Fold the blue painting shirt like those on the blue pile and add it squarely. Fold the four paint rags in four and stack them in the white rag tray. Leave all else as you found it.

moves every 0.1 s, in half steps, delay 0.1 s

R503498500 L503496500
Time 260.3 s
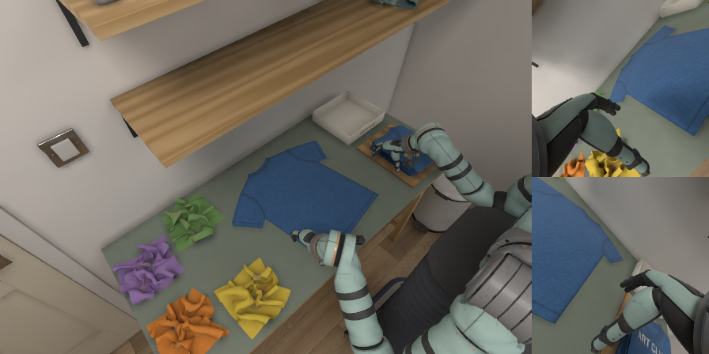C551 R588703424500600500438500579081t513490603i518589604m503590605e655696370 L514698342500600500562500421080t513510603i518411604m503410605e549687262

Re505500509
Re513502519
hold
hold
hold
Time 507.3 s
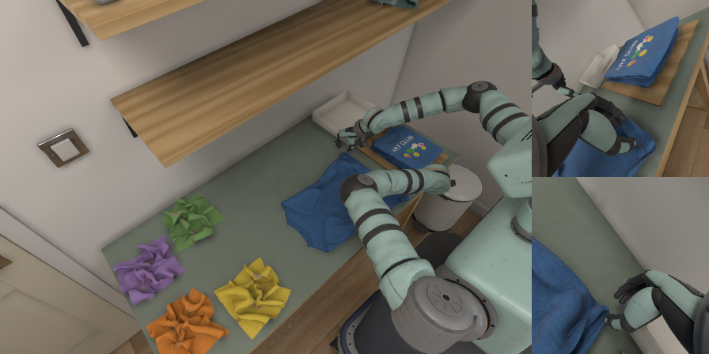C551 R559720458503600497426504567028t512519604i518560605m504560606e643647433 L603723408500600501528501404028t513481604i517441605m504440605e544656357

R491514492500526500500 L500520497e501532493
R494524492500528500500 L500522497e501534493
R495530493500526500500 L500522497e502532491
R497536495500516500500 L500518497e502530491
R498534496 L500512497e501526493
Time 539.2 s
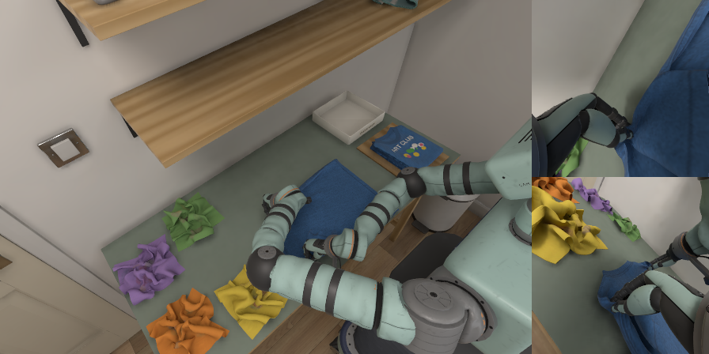C551 R518728348493599492423500564000t511539604i519546606m504549604e595686387 L485728393486599490557500418000t514469604i518459605m503462605e488654312

R505498497t503508495i499494496m499501499e495486506 L500496503t500488494i499501498m500494499
R507498495t502485500i499510499m499510501e494486508 L500498503t499508500i500485500m500483501
R507496495t502481500i499515499m500512501e494486508 L500498503t499515500i500481500m500481501
R507496498t502476500i499516499m500512501e494486508 L499496504t499518501i499481499m501484499
R507496498t500486500i499509500m500506500e495486506 L499494504t499511501i499489500m500489500
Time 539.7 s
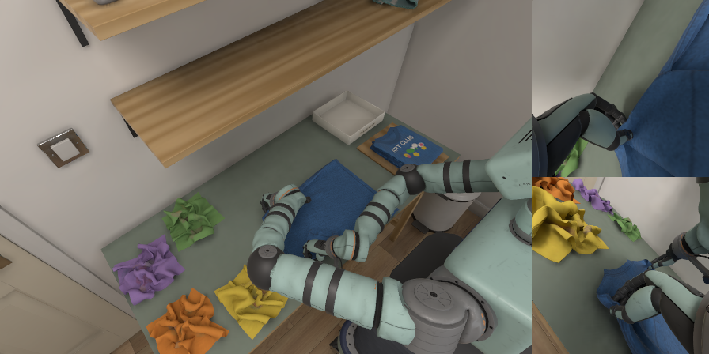C551 R519728347493599492423500564019t513526604i518557605m503559605e593682389 L485729394486599490557500418019t513477604i518444605m503446606e489654313

Rt500494500i500503500m500502500e495490503 Lt500504500i500497500m500494500
L503496500
Rt500501500i500499500m500499500 Lt500499500
L503494500
R503486500501500498500e494488500 L501486498501500498500
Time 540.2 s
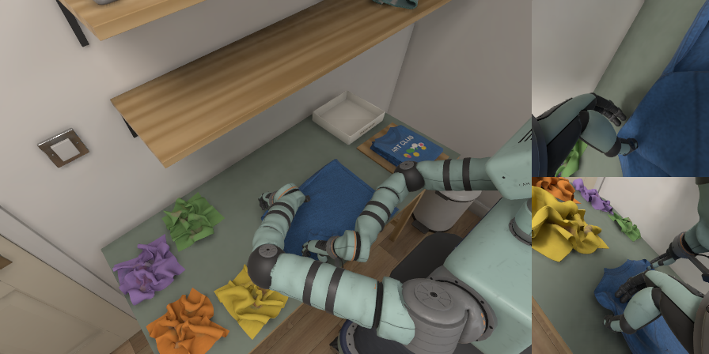C551 R519728347493599492423500564032t513517604i518562605m503562605e593681390 L485728394486599490557500418032t513483604i518438605m504438605e489654313

R503472497503500497500e486474504 L501474498503500497500
R504460495504500495500e478460505 L500458500502500494500
R503450497507500495500e475448505 L502448501504500493500
R503444497508500494500e473438504 L502442501505500494500
R504446498508500494500e475436502 L500446500505500494500
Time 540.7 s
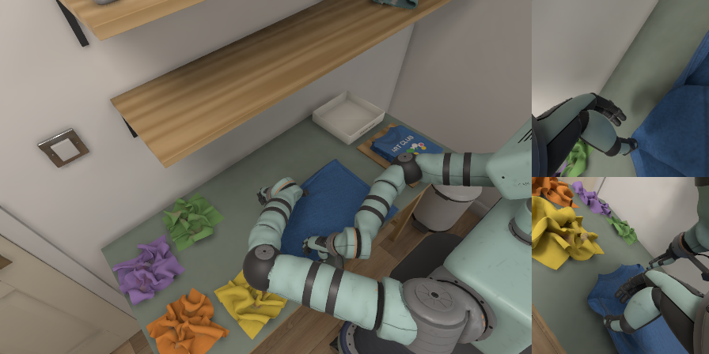C551 R519718347497600497423500564032t513517604i517562605m503562605e587669391 L484718395491599494557500418032t513483605i518438605m504438605e487648309

R504456498e482446500 L500456500505500494500
R503466497503500497500e487462500 L500468500
R504480498e493480499 L503482500500500497500
L503492500
hold
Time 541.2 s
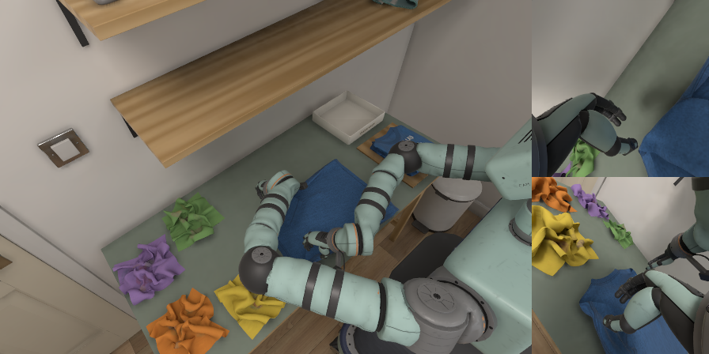C551 R520711347500600500423500564032t513517604i517562605m503562605e584660391 L484711395495600496557499418032t513483605i518438605m504438605e486644307

hold
R512496507500498500500t500502500i500498500m500498500 L507500498t500497500i500502500m500503500
R523494516t500504500m500499500 L514504496t500495500m500502500
R535492527500496500500t501513498i500492499m500496499 L519508495501498498500t501484496i499509498m500505498
R547490534500492500500t500502500i500499500m500499500 L524510494t500498500i500501500m500501500
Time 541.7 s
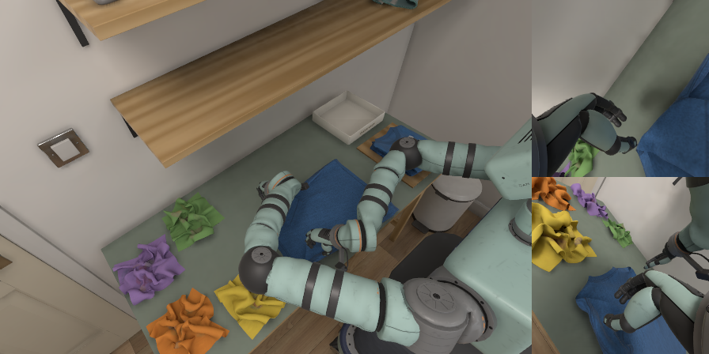C551 R524710350500600500422500562025t513522604i517559605m503560605e587660396 L486712394495600496558499419023t513477604i518442605m504441605e486645307

R555490541500490500500t499497500 L528512492503498497500t500503500
R561492543501490498500t499494501 L529514490503496497500i500497501
R562492544501490498500 L529514490
R559494544500490500500 L530514489501498498500
R559496544500490500500 L530514489503498497500
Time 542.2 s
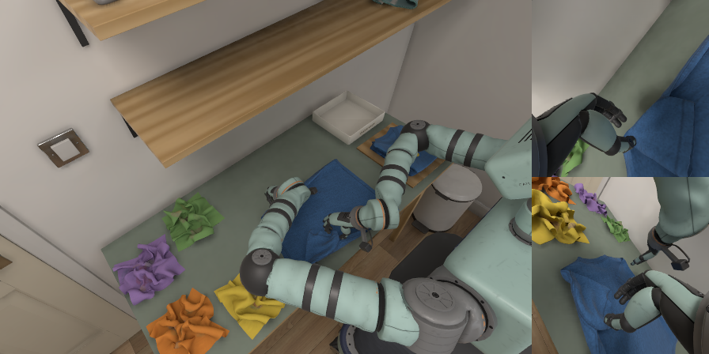C551 R539709362499600500416499554027t513519604i517559605m503559605e600659412 L493717392497600498560500420026t513480604i517441605m504441605e486648307

R562496544501490498500 L529516490503498497500
R562496544500490497500 L528514492503498497500
R561498543500490497500 L525510492
R561498543501490498500 L521508494501498498500
R561498543500488500500 L514504496
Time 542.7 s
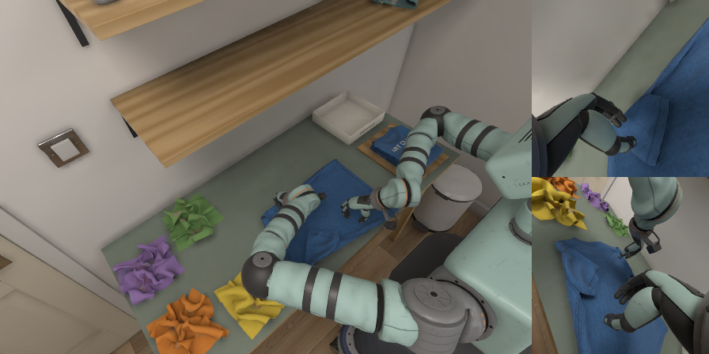C551 R555708375500600500411500546027t513519604i517559605m503559605e620659425 L500721390500600500561500421026t513480604i517441605m504441605e486651307

R562500541500486497500 L508500496
R564502538498486496500
R566504537498484496500
R567508535498482496500
R567510532498484496500
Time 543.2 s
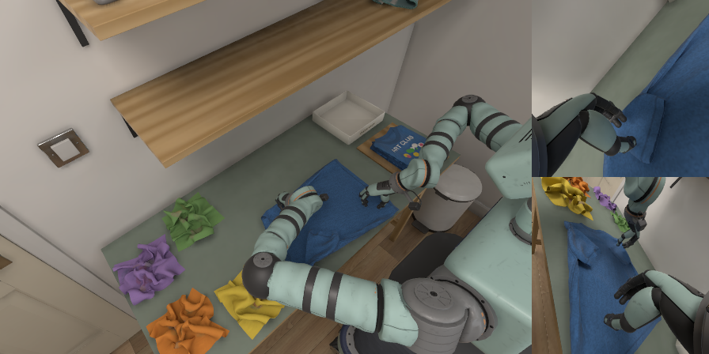C551 R573710386502600499405503532027t513519604i517559605m503559605e647657432 L501722390500600500562500421026t513480604i517441605m504441605e486652307

R565512528500484497500
R554512522501486498500e583494491
R541512516500488500500e586558473
R538514514499488502500e599624442
R544524516500490506500e605626421
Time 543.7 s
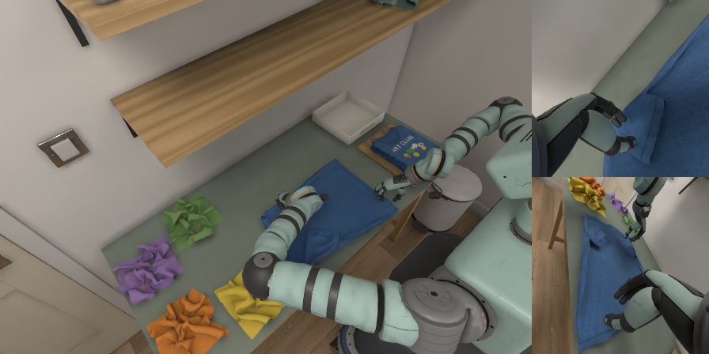C551 R586714393503600498402503518027t513519604i517559605m503559605e673668426 L501722390500600500562500421026t513480604i517441605m504441605e486652307

R547532516502490510500e594570428
R539530509505492509500
R526522503505494507500
R512512502
hold
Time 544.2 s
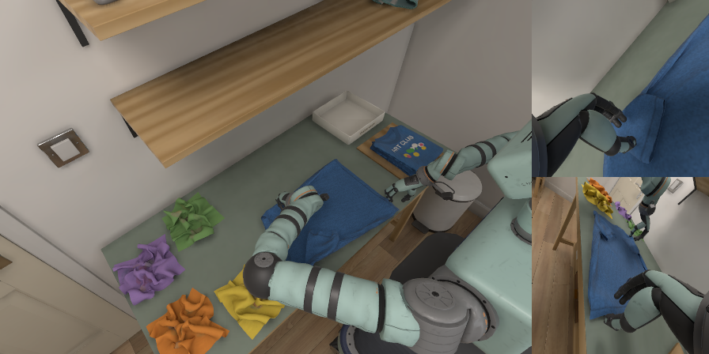C551 R595721396496600501401496512027t513519604i517559605m503559605e690675414 L501722390500600500562500421026t513480604i517441605m504441605e486652307

R500498497
hold
hold
R501498498499500502500
hold
L500498497
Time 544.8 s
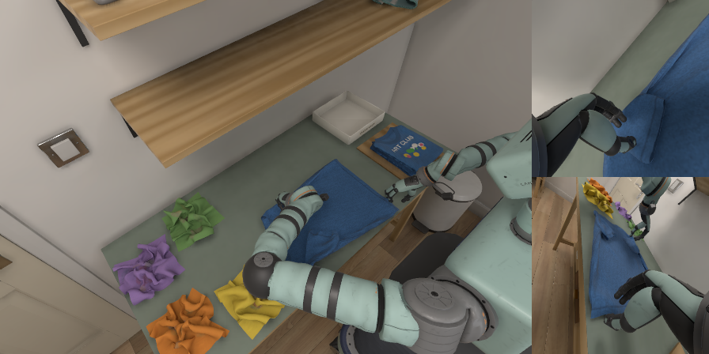C551 R595721396496600500401496512027t513519604i517559605m503559605e691675414 L501722390500600500562500421026t513480604i517441605m504441605e486652307

hold
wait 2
R500504497 L500502497500498500500
R501510496 L500508497
R501518496 L501516496500496500500e503506505
R502524494 L500522494
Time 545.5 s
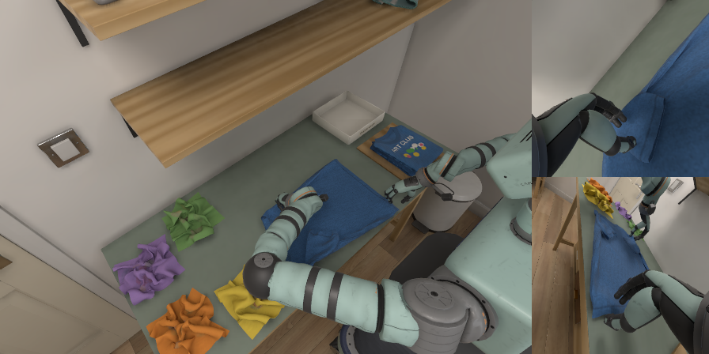C551 R595723396496600500401496512027t513519604i517559605m503559605e691677413 L501723390500600500563500422026t513480604i517441605m504441605e487653308

R504528495501500498500 L500522494500496500500
R504528495 L500522494500494500500
R501520496 L500518494
R503514497 L501512496500498500500
L500504497
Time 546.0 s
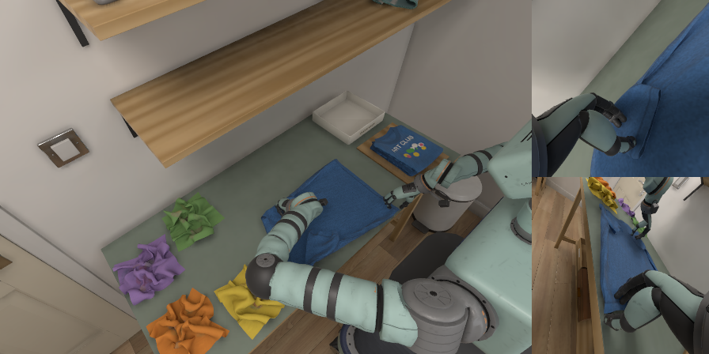C551 R595731395497600500401497512027t513519604i517559605m503559605e692681410 L501730389500600500565500424026t513480604i517441605m504441605e488656308

hold
Lm500501500
Lt500500501
hold
Rt501499500i501500500 Li501501500
Ri501499501
Rt501498500 Lt500501500
R500502497t501500500m500499500 Lt500497500i500501500m500502500
R500504497t500504500i500494500m500495500 Lt500494500i500505500m500505500
R498504499i500494500
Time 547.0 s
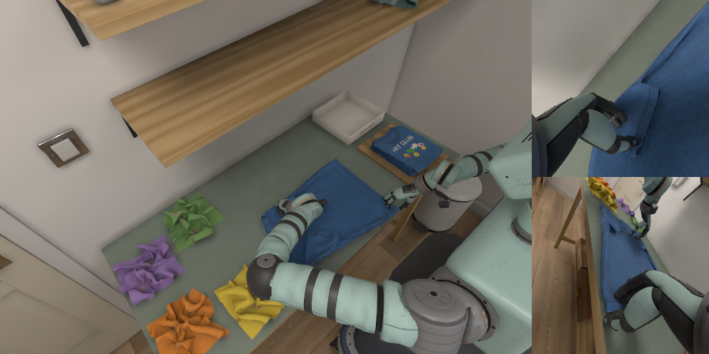C551 R595731395496600501401496512027t513519604i518559606m503559605e692681410 L501730389500600500566500425024t513479605i518442605m504442605e488656308

Rt499504500i500493499m500495500 L503502497t500493499i500505500m500505500
R500504497t500504500i500499499m500495500 L503502497t500493499i499505500m500505500
R498504499m500495500 Lt500493499i499505500m500505500
Rt500503500m500495500 Li500506500m500505500
R498502499t500504500m500495500 L501502496t500495500i500507500m500505500
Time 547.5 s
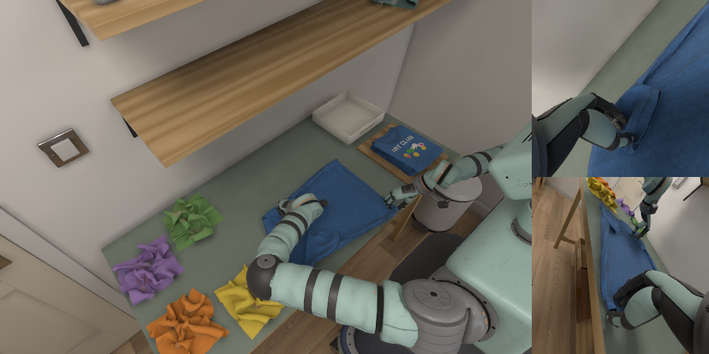C551 R595731395496600501401496512018t513524604i517555605m503553605e691682410 L501730389500600500566500425011t513472605i518448606m504449605e488657308

Rt500505500i500502501m500494500 Lt500495500i500507500m500505500
R498502499t500505500m500495500 L501502496t500495500i500508499m500506500
R498504499t500505500m500499500 Lt500493500i500509498m500506500
R498504499t500505500 L503502497t500493500i500509498m500506500
R501502498498500499500t500505500 Lt500495499m500506499
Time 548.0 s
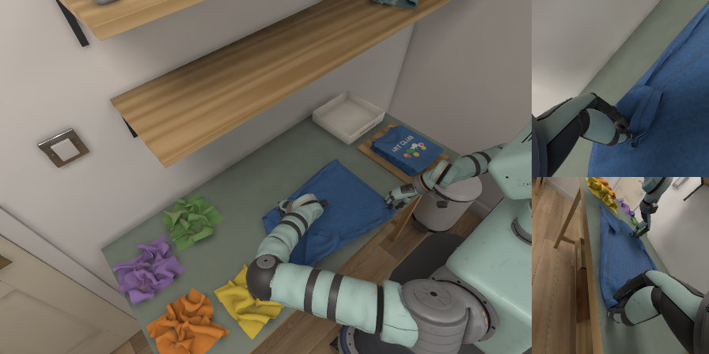C551 R594731395496600501401496512010t513529605i517555605m503548605e690682411 L501730388500600500566500425001t513469606i518455606m504456606e487656308

R500500500t500506500 L500496500t500490497i499506498m500504498
R498496499t500506500 L497490503t502476490i498514494m501508495
R498490499t500506500 L495478506t504464482i497522489m501512493
R500484500t500506499 L492468506t506460477i498526485m501513492
R500482500t501511496i500493498m500496498 L495468506
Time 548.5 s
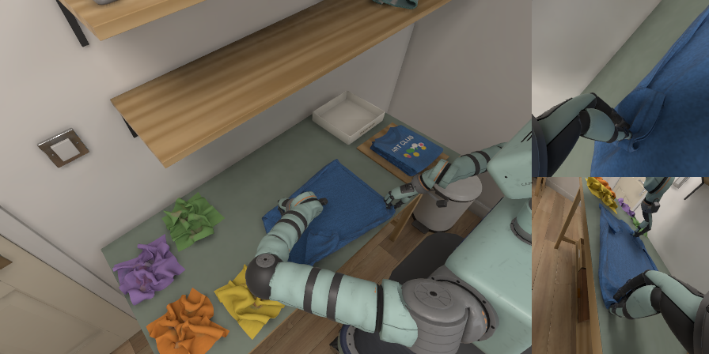C551 R594730395497600500401497512004t513537605i517557606m503549606e690681412 L500727390500600500566500425000t511467606i516458605m504459605e487654308

R500486500t502522489i500483495m501491496 L496474505i498523486
Rt504530481i499477491m501488494 L497486500
R500496497t504528481i499479491m501488494 L498494499t507467480i498518489
hold
Lt507470481
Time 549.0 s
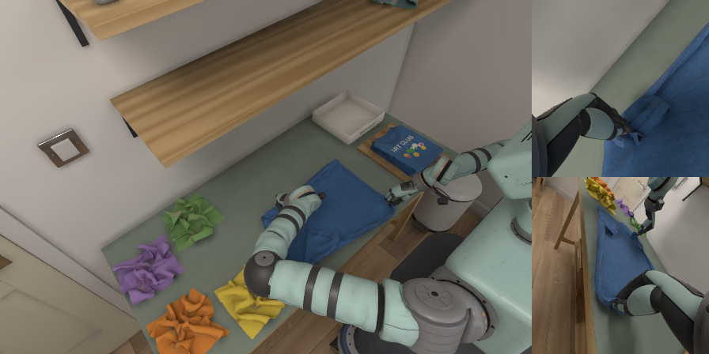C551 R594728395497600500401497512000t515545602i514551604m505546604e690680412 L499723391500600500566500425000t511458603i517463604m503458606e487652308

hold
Rt501524483i503480491m499494497
Rt500522484
R498498499
Rt500522485
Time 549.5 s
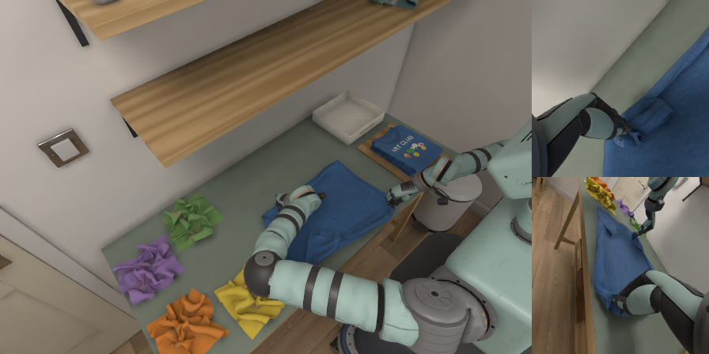C551 R594728395497600500401497512000t518548600i513552604m504537600e689680412 L499723391500600500566500425000t511458603i517463604m503458606e487652308

hold
R501498498
hold
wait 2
L497494503
L491488508502502501500
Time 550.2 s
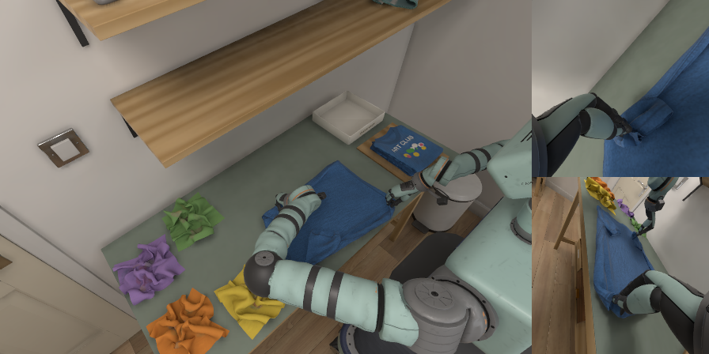C551 R594728395497600500401497512000t518549600i513552604m503537600e689680412 L499723391500600500566500425000t511458603i517463604m503458606e487652308

L484486516503504503500
L480486520503506503500
L478488523503506503500
L477492525504504501500e504496514
L477500525506504502500
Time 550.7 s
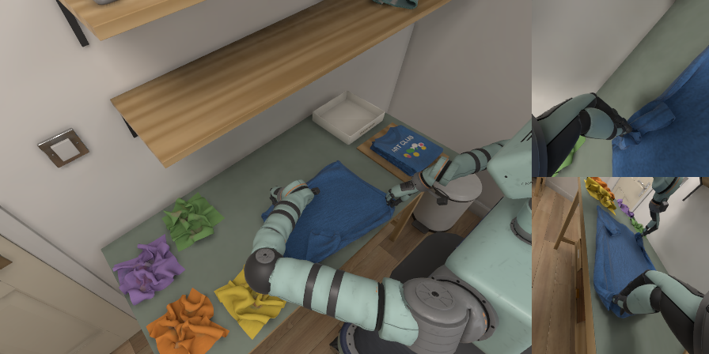C551 R593728395497600500401497512000t518549600i513552604m503537600e689681412 L493720397498600502562503422000t511458603i517463604m503458606e487651310

L478506523506502505500
L481512523506500505500
L483516520506500505500
L488516514505500504500
L492512506505500504500
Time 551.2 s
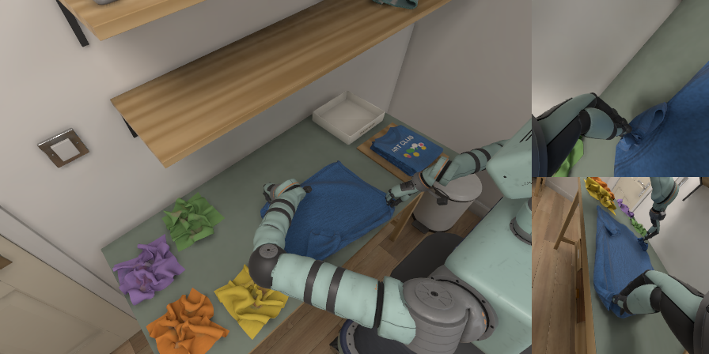C551 R593728395497600500401497512000t518549600i513552604m503537600e689681412 L487724403494600507561509422000t511458603i517463604m503458606e489655313

L496506502
hold
hold
hold
hold
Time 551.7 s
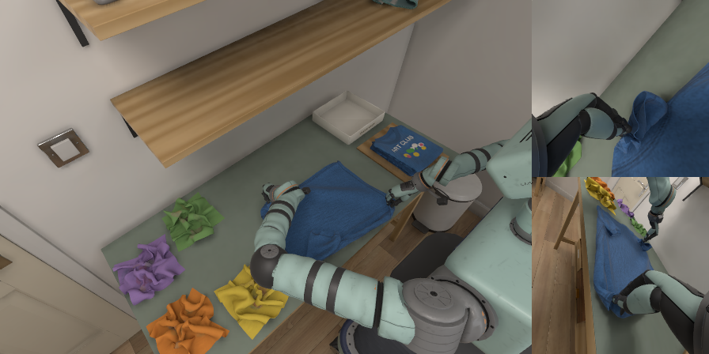C551 R594728395497600500401497512000t518549600i513552604m503537600e689681412 L487725404493599508561511422000t511458603i517463604m503458606e490656314

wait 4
L495498506
L488500514
L481500523
L477502530
L476502532
